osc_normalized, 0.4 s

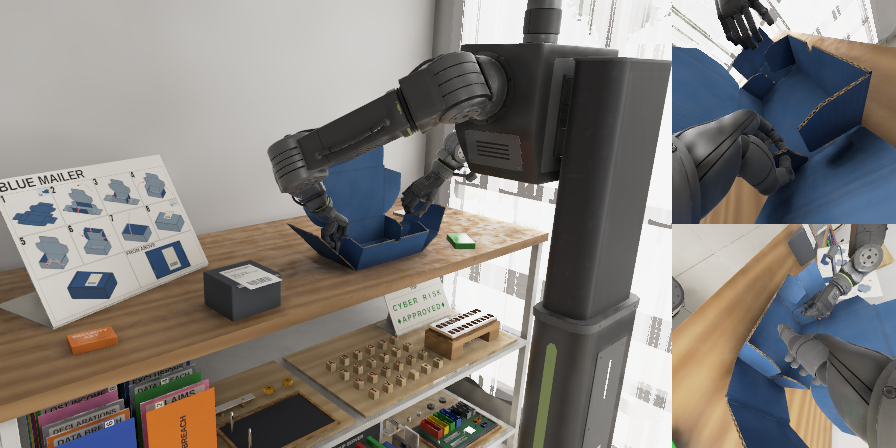R 435 -157 109, 27 -23 -94, 29 95 -15, 0, tips 54 80 67, 19 68 88, 4 71 94, -11 66 89, -26 58 77. L 510 90 38, 9 0 -100, -8 100 0, 0, tips 12 -31 91, 16 -42 91, 6 -38 50, -9 -36 45, -19 -35 43. Base. Camera -535 965 487, 74 -62 -27, -64 -77 2

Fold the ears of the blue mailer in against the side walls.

[-0.042, -0.057, -0.014, -0.015, -0.033, -0.009, 1.00, 0.000, 0.000, 0.000, 0.000, 0.000, 0.000, 0.000, 0.000, 0.000, 0.000, 0.000, 0.000, 0.000, 0.000, 0.000, -0.001, -0.002, 0.001, 0.000, 0.000, 0.000, 1.00, 0.000, 0.000, 0.000, 0.000, 0.000, 0.000, 0.000, 0.000, 0.000, 0.000, 0.000, 0.000, 0.000, 0.000, 0.000, 0.000, 0.000, 0.000]
